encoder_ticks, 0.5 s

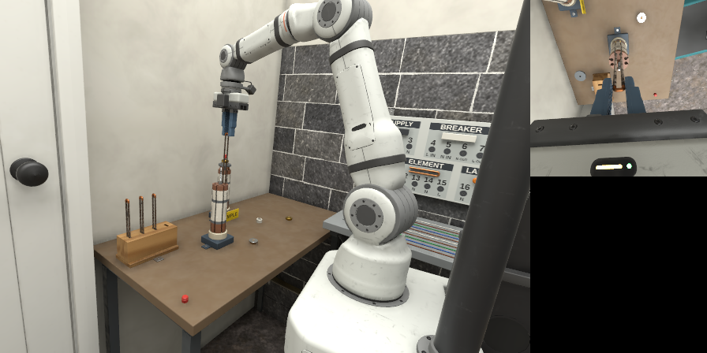R joints 20 16 87 2 77 -100, 546 -173 377, 0 3 -100, -98 18 0, 17. Torso joints 449. Base. Camera 42 585 450, 42 -88 -23, -89 -45 9
2278,2235,3042,2065,2921,906,17,449,0,0,2048

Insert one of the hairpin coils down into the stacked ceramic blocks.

2277,2257,3123,2066,2817,904,11,449,0,0,2048
